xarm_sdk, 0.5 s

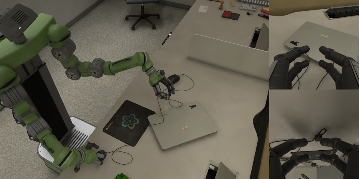R 560 -176 28, 10 61 -78, -99 16 0, 23, tips 18 -20 130, 18 19 130, -18 19 130, -18 -19 130. L 746 260 119, 79 -23 -58, -28 -96 0, 20, tips 18 18 146, 18 -18 147, -18 -18 146, -18 19 147. Camera 1016 -528 1075, -36 57 -74, 87 48 -5
right.set_servo_cartesian([560.1, -176.4, 28.3, 179.9, 38.4, -99.3])
right.set_gripper_position(155)
right.move_thumb(18.4, -19.7, 130.3)
right.move_index(18.4, 19.3, 130.2)
right.move_middle(-18.4, 18.7, 130.4)
right.move_ring(-18.4, -19.3, 130.4)
left.set_servo_cartesian([746.3, 259.8, 119.5, -179.7, -54.8, -16.5])
left.set_gripper_position(136)
left.move_thumb(18.4, 18.2, 146.4)
left.move_index(18.4, -18.0, 146.8)
left.move_middle(-18.4, -18.4, 146.5)
left.move_ring(-18.4, 18.7, 147.0)

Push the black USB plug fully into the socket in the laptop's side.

right.set_servo_cartesian([587.3, -136.8, 26.0, 180.1, 39.8, -117.0])
right.set_gripper_position(117)
right.move_thumb(18.4, -16.9, 130.4)
right.move_index(18.4, 15.1, 129.7)
right.move_middle(-18.4, 14.1, 130.0)
right.move_ring(-18.4, -14.7, 129.9)
left.set_servo_cartesian([746.0, 260.3, 120.2, -179.8, -54.9, -16.4])
left.set_gripper_position(139)
left.move_index(18.4, -18.5, 146.1)
left.move_middle(-18.4, -18.5, 146.1)
left.move_ring(-18.4, 19.0, 147.0)
